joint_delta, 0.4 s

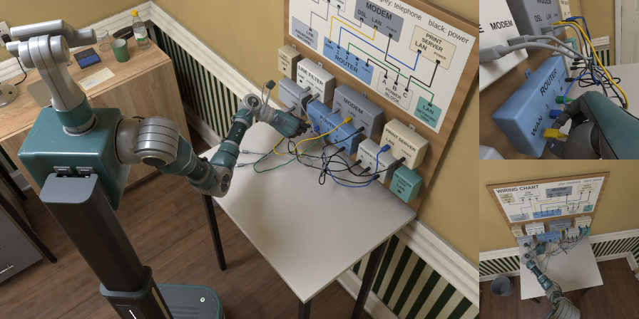R joints 18 13 15 78 -55 -85 139, 499 -545 111, 45 -65 -61, -78 -62 7, 1, tips 16 35 124, 20 59 125, 6 44 69, -10 40 61, -21 40 55. Torso joints 865. Base. Camera -626 -485 1248, 64 11 -76, 8 -99 -8

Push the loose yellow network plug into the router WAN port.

R504502500496500501499499t503527488i502472487m500500494r500501497l500501497 B500500500
